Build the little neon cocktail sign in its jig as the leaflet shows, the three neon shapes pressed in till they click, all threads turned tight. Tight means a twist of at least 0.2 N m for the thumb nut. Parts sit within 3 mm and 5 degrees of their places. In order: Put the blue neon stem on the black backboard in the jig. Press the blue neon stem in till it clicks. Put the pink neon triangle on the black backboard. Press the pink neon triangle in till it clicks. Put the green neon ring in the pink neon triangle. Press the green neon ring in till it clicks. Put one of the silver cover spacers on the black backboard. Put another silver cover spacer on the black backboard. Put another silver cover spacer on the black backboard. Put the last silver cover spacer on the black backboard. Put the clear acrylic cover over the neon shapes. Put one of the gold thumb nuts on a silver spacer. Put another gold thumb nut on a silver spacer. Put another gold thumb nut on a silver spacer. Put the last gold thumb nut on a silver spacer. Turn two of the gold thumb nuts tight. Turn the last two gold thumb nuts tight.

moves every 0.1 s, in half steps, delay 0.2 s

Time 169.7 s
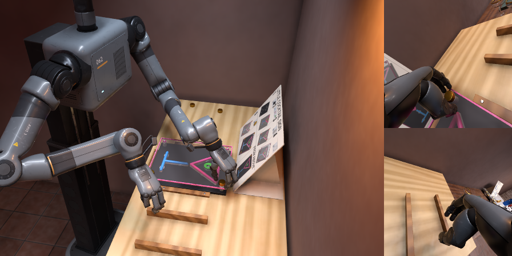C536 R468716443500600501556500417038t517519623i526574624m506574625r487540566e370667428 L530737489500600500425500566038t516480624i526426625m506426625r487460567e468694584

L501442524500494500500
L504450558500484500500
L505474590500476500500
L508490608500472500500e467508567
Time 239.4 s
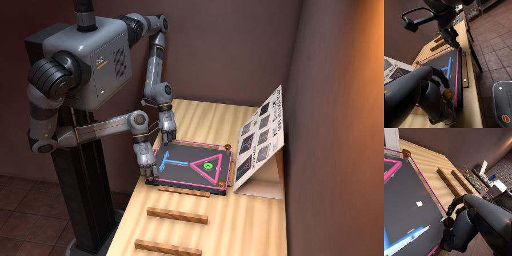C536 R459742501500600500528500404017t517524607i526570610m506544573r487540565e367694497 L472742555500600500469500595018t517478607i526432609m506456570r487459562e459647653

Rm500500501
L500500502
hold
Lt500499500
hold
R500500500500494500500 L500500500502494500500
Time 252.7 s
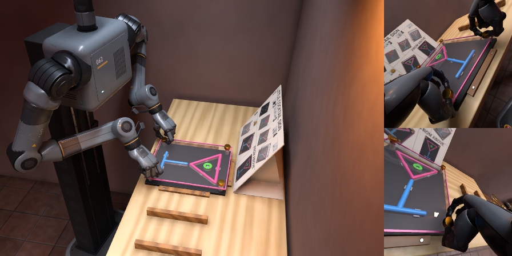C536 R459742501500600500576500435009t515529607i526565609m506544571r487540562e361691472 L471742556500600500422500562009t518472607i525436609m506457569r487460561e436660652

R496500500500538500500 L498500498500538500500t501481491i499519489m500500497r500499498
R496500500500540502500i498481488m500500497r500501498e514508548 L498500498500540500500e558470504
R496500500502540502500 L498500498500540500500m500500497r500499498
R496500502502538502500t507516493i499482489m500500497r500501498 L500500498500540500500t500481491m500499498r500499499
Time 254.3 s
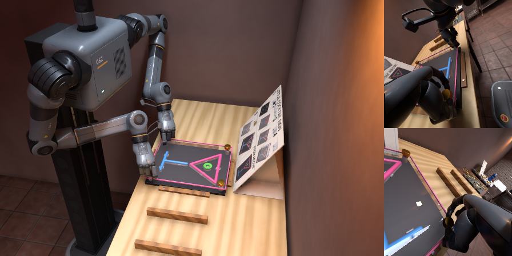C536 R458742501500600500527500404010t514528607i526566610m506545563r486543556e367694495 L471742556500600500469500595011t520473608i525436609m506455563r486457556e459646654

Rt500497500i500503500 Lt500505500
L500502500
Rt502499500i500501499m500499505r500499505 Lt500503499i500499500
Rt503499500m500498507
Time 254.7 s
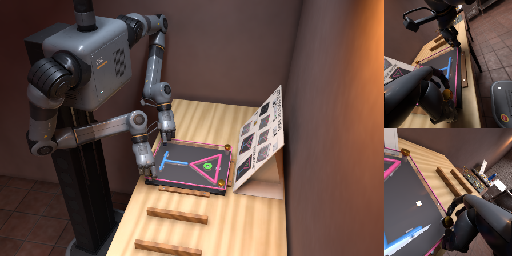C536 R458742501500600500527500404016t513525607i526570610m506545563r486543556e367694495 L472742556500600500469500595018t520479608i526432609m506455563r486457556e459646654

R500500498500476500500t503499500m500499508r500499505 L500500500500476500500t500500499
R500500498500438500500m500500506r500499505 L500500500500438500500t500498500i500499500
R498500496500414500500m500501504r500499505e467488383 L496500502500414498500e388564500
R498498494500408498500m500500503r500499504 L496500502502406498500
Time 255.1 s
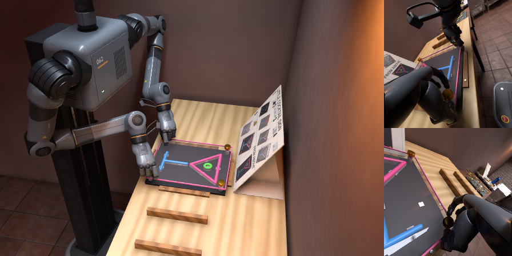C536 R459743501500600500540500408016t516524607i526570609m506543571r487541561e366694493 L472742556499600500457500590019t520479607i526432609m506455563r486457556e457648654

R500498496502430498500m500500502 L498500502502428498500t500499500
R502500498502466500500r500500501 L500500502502466500500
Lt499499500i500499500m500501503r500501503
Lt497499500i500501500m500501509r500502508
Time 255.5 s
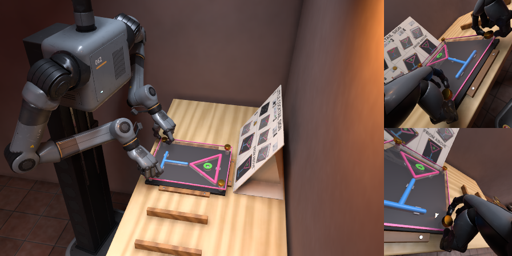C536 R458742500500600500582500443016t517523607i526570609m506544575r487540566e361691470 L471742556500600500416500554018t520478608i526431609m506455563r486457556e434661652

Rt501505500i500495500 Lt497495500i499505500m500501511r500502510
hold
Ri499495500 Li500505500
Rt500502500i500501500 L500500498t500498500i500499500
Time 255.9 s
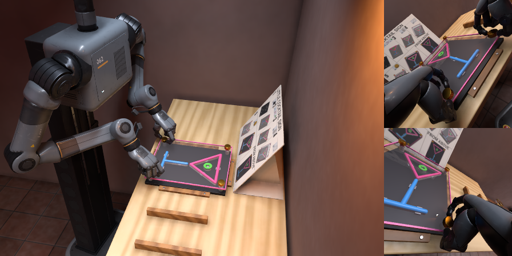C536 R459742501500600500583500444013t517526607i526568609m506544575r487540566e360690468 L471742557500600500415500553013t517475608i526433609m506457573r487460565e433661652

Rt500497500i500499499 Lt501499499i500504498
Rt500506498i499491496m500500498r500500499 Lt501490496i499511495m500500498r500500498
Rt502514494i499483492m500500497r500500497 Lt502483492i498519490m500500497r500500497
Rt502519492i498480489m500500497 Lt502481492i498519489
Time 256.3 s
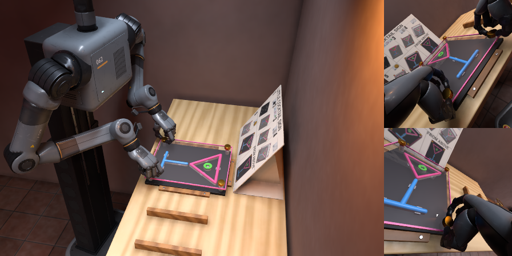C536 R459742501500600500583500444012t517527607i526567609m506544575r487540566e360690468 L471742557500600500415499553011t517473607i526435609m506457574r487460566e433662651

Rm500500497r500500497 Lt503479491i498520489m500500497r500500497
Ri499481490m500500497r500500497 Li498521488m500500497r500500497
R498500500500510500500t503519491i498479488m500500497 L498500500500510500500m500500497
R498500500500524500500m500500497r500500497 L500500500500526500500m500500497r500500497
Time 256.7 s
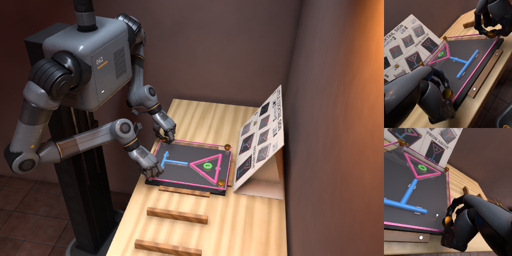C536 R459742500500600500583500444009t517529607i526565609m506544571r487540563e361690469 L471742557500600500415500553009t517472607i526436609m506456571r487460563e433662651

R498500500500534500500m500500497r500500497 L500500500500536500500
R496500500500538500500m500500497 L500502500500538500500t502480490i499520488m500500497r500499497
R496500500500538502500m500500497r500501498e512510548 L498502498500538500500
R496500500500538502500 L498500496500538502500t501481491i499519489m500500497r500499498
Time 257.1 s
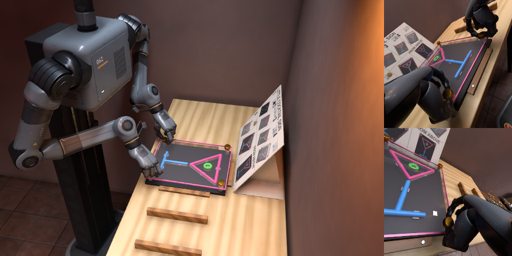C536 R459742501501600500569500427008t513530607i526564609m506544567r487540559e361692478 L472742557500600500429500570009t519472608i525436609m506456567r487459559e440657654

R496500500500538500500 L498500496500538502500
R494500498500540500500t508517492i499480488m500501498r500501499 L498500498500540500500m500499498r500499499
R494500498500540502500 L498500498500540500500t500482492
R492500498500540502500 L498500498500538500500r500499499
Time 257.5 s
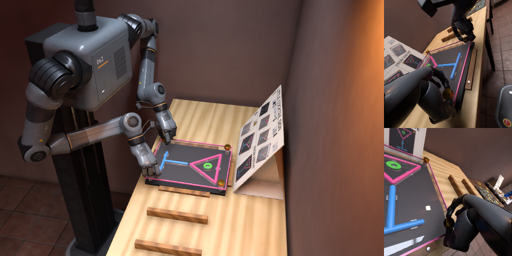C536 R459742502501600500550499413007t512530607i526564609m506544565r487541558e364694485 L472742556500600500447500585009t520472608i525437609m506456564r487458557e448652655

R492500498502530502500 L498500498500528500500i499518490
R490500496500516502500t507515492i498481488r500501499 L500500500500514500500
hold
Rt507515493i499482489
